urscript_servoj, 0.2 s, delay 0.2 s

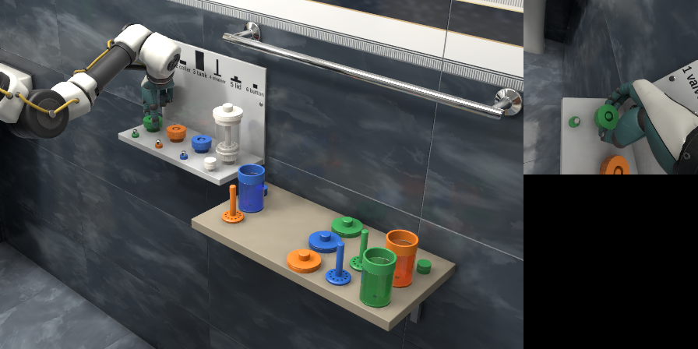R joints 38 20 74 43 -85 -44, 589 -308 89, -1 0 -100, 74 67 0, 39, tips 14 20 124, 24 74 125, 6 74 125, -9 40 63, -21 39 56. Torso joints 357. Base. Camera -701 -1249 760, 79 39 -46, 45 -89 2
servoj([0.6592, 0.3416, 1.2890, 0.7548, -1.4774, -0.7697])
rq_move(151)
set_thumb([0.014, 0.020, 0.124])
set_index([0.024, 0.074, 0.125])
set_middle([0.006, 0.074, 0.125])
set_ring([-0.009, 0.040, 0.063])
set_little([-0.021, 0.039, 0.056])
set_torso([0.357])
set_base([0.000, 0.000, 0.0000])

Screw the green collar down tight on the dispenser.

servoj([0.5105, 0.1463, 1.4862, 0.0325, -1.3280, 0.1604])
rq_move(190)
set_thumb([0.016, 0.033, 0.122])
set_index([0.023, 0.066, 0.124])
set_middle([0.006, 0.066, 0.124])
set_ring([-0.010, 0.040, 0.059])
set_little([-0.021, 0.040, 0.053])
set_base([0.000, 0.000, 0.0001])
